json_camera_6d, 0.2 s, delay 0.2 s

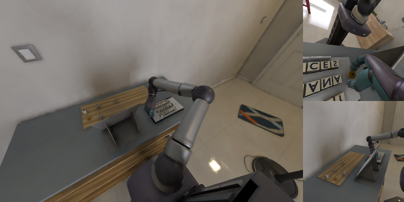R 9 91 785, -1 72 70, -19 68 -71, 36, tips 15 21 124, 24 73 125, 7 73 125, -10 40 66, -21 39 60. Base. Head -31 44. Camera 1410, 0 -71 -70
{"arm": {"position": [0.009, 0.091, 0.785], "rotation": [0.982, 0.134, -0.130, -0.186, 0.684, -0.705], "gripper": 0.036, "thumb": [0.015, 0.021, 0.124], "index": [0.024, 0.073, 0.125], "middle": [0.007, 0.073, 0.125], "ring": [-0.010, 0.040, 0.066], "little": [-0.021, 0.039, 0.060]}, "base": [0.000, 0.000, 0.000], "head": [-0.537, 0.776]}

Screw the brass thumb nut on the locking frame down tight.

{"arm": {"position": [0.009, 0.092, 0.784], "rotation": [0.984, 0.123, -0.126, -0.177, 0.685, -0.707], "gripper": 0.028, "thumb": [0.015, 0.026, 0.124], "index": [0.024, 0.069, 0.125], "middle": [0.007, 0.068, 0.125], "ring": [-0.010, 0.040, 0.066], "little": [-0.021, 0.039, 0.059]}, "base": [0.000, 0.000, 0.000], "head": [-0.536, 0.776]}
